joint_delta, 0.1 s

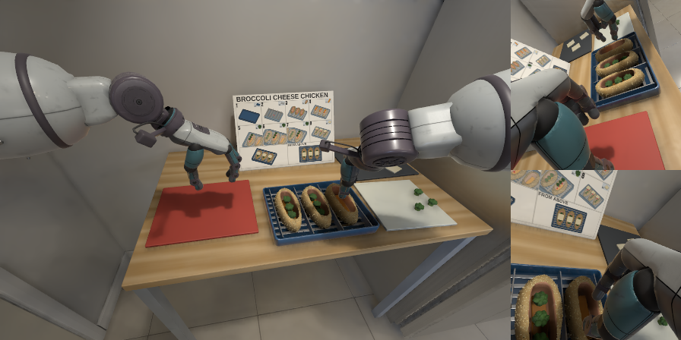R joints -13 119 34 133 58 -73 106, 613 -330 974, 0 0 -100, 84 -54 0, 13, tips 22 34 153, 23 82 155, 9 53 89. L joints 133 48 -101 115 103 -49 -9, 639 35 1029, -1 1 -100, -29 96 1, 67, tips 22 -14 153, 30 -101 155, 6 -102 155. Torso joints 404. Base. Camera 232 -12 1368, 78 -11 -61, -14 -99 0

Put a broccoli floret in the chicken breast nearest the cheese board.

R541425466491484488431501t500500500i499500500m499501502 L501500500500501499500501t500500500i500500500m500499500 T499 B500500500
